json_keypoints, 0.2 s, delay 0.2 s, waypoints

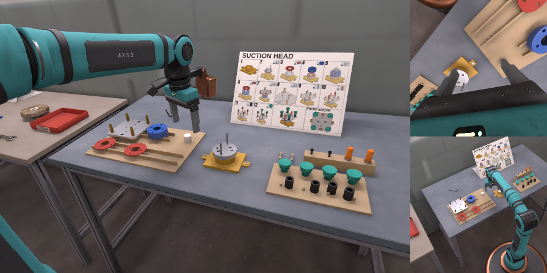R 572 25 959, 1 -1 -100, 23 97 -1, 96. Camera 60 -453 1315, 68 53 -51, 58 -81 -8
{"arm": {"points": [570.7, 25.7, 1079.2, 558.5, -32.0, 959.6, 585.4, 81.1, 958.8]}}

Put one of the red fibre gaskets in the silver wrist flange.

{"arm": {"points": [518.2, 150.7, 1053.9, 505.1, 94.5, 933.8, 532.0, 207.5, 934.1]}}
